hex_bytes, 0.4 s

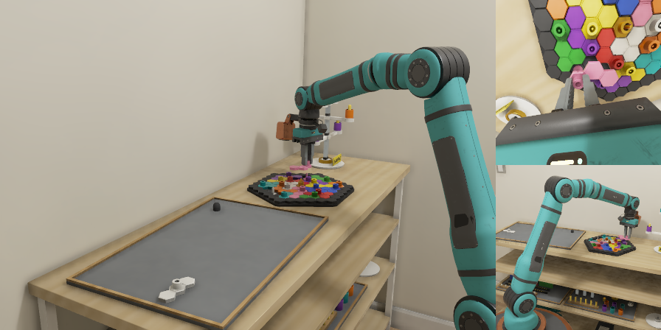R 211 436 1661, 0 100 0, -76 0 -65, 17. Camera 511, 0 26 97, 100 0 0

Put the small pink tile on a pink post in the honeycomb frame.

7FA7F4905800800800FEF
